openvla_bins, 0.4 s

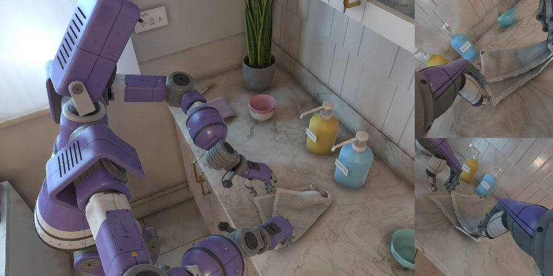R 204 286 983, 30 56 77, 75 -64 18, 0, tips 15 36 126, 23 48 125, 4 49 126, -13 47 122. L 178 175 1134, 18 69 70, -98 21 5, 29, tips 15 -25 124, 21 -69 125, 4 -69 125, -12 -69 122. Camera 983, -9 -71 -70

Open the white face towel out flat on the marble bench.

128 128 128 128 128 128 0 128 128 128 128 128 128 128 128 128 128 128 128 126 137 129 128 128 128 77 128 128 128 128 128 128 128 128 128 128 128 128
